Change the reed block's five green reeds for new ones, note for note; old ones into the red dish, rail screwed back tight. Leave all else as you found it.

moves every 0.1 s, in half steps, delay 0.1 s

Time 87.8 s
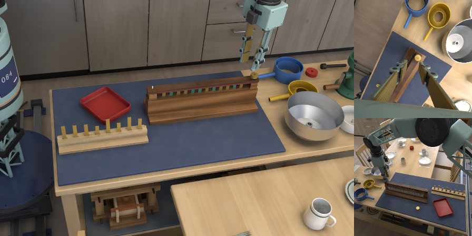C543 R582713555497600500552501414043e472591562

R527502498499518494500
R510500500
hold
R500500502500500498500
hold
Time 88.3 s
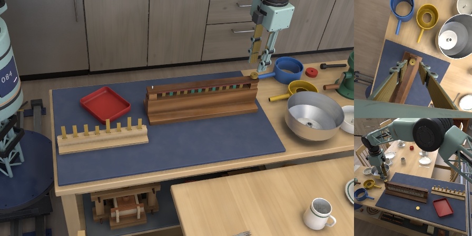C543 R585714555500600500544500410043e473593562

hold
hold
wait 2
R500516500
R500532500
R500548500
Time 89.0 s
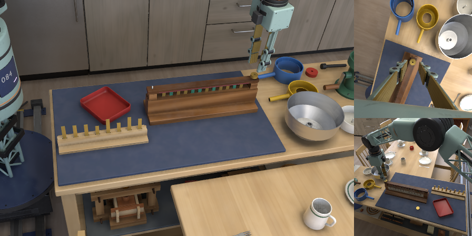C543 R585715555500600500544500410043e474594562

R500548500
R502540500
R500532502
R500518502
hold
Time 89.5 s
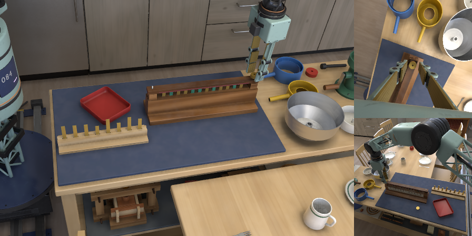C543 R585726556499600500544500410043e476598562

hold
R500500500500500500460
R500500500500500500460
R500500500500500500460
hold
R500500500500500500468
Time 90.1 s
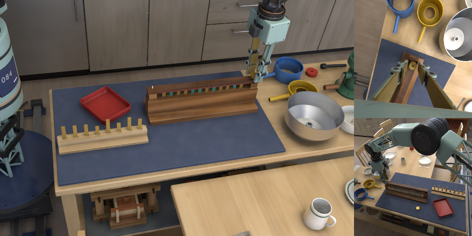C543 R585726556500600500544500410027e476598562

hold
hold
hold
R500500498500466500500
R500500498500432500500
R500500498500414500500
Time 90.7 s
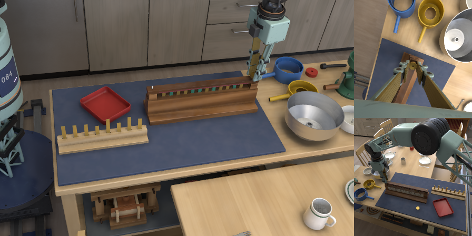C543 R585726556500600500558500418025e476598562

R500500500500414500500
R500500500500414500500
R500500500500416500500
R500500498500416500500
R500500498500416500500
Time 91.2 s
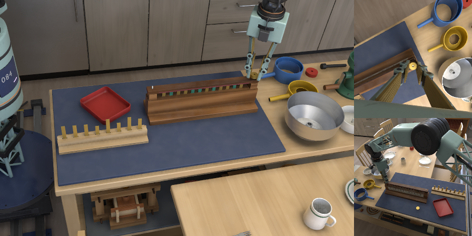C543 R585726556500600500598500480025e475598562

R500500498500414500500
R500500498500416500500
R500500498500414500500
R500500498500414500500
R500500498500414500500
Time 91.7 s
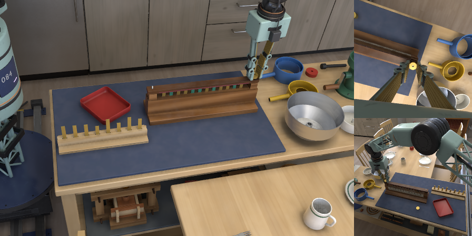C543 R585726556500600500584500554025e475598562

R500500498500416500500
R500500498500416500500
R500500498500414500500
R500500498500414500500
R500500498500416500500
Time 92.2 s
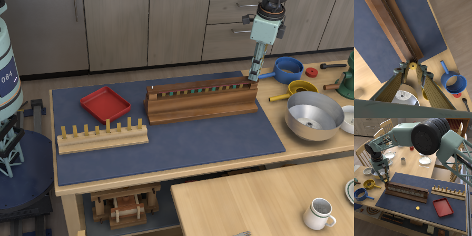C543 R585726556500600500523500597025e475598562

R500500498500416500500
R500500498500414500500
R500500498500414500500
R500500498500416500500
R500500498500416500500
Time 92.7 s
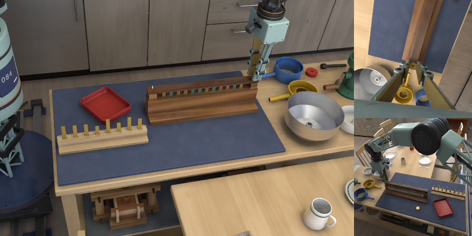C543 R585726556500600500450500587025e475598562

R500500498500414500500
R500500498500414500500
R500500498500414500500
R500500498500416500500
R500500498500416500500
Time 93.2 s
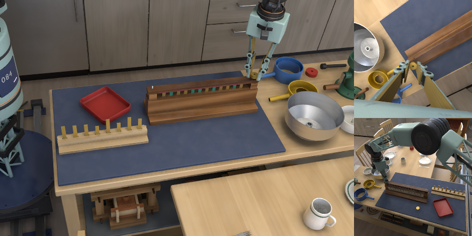C543 R585726556500600500404500528025e475598562

R500500498500414500500
R500500498500414500500
R500500498500416500500
R500500498500416500500
R500500498500414500500
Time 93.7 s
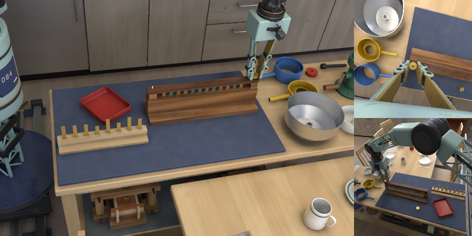C543 R585726556500600500411500454025e475598562

R500500498500414500500
R500500498500416500500
R500500498500416500500
R500500498500436500500
R500500498500468500500
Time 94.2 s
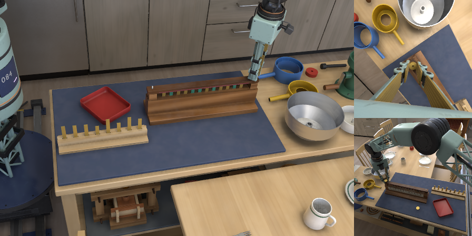C543 R585726556500600500467500406025e475598562

hold
hold
R500500498500502500510
hold
hold
